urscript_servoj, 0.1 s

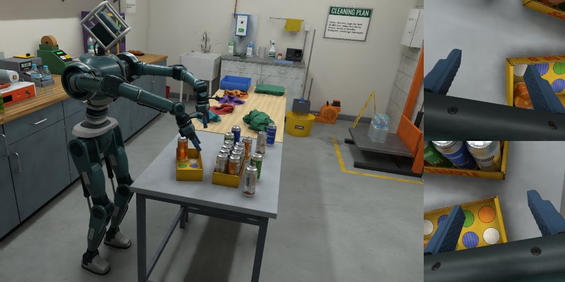R joints 102 29 -122 78 -92 39 31, 647 -156 1018, 49 17 -85, 37 -93 3, 80. L joints 86 29 -91 78 -104 79 59, 590 153 1021, 23 2 -97, 14 -99 1, 79. Torso joints 486. Base. Camera 1101 -1555 1659, -25 89 -39, 95 29 7
servoj([1.7736, 0.5110, -2.1283, 1.3570, -1.6082, 0.6834, 0.5487]) # right
rq_move(71) # right
servoj([1.5044, 0.5067, -1.5869, 1.3594, -1.8107, 1.3745, 1.0214]) # left
rq_move(71) # left
set_torso([0.486])
set_base([0.000, 0.000, 0.0000])

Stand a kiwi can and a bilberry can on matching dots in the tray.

servoj([1.4957, 0.5682, -1.5897, 1.3096, -1.8761, 1.2816, 0.9329]) # left
set_base([0.000, 0.000, 0.0001])
